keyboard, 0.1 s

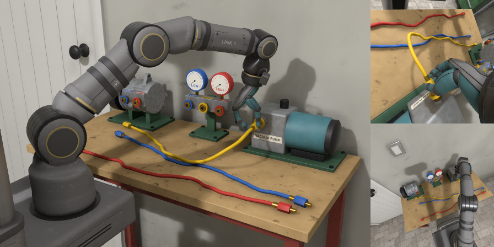R 172 412 1091, 44 89 -6, -85 44 28, 11, tips 12 29 104, 18 52 105, 4 52 104. Base. Camera 513, -1 35 94, 100 2 0

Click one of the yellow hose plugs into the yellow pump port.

> d2 r1 w1 x11 middle 0 -2 0
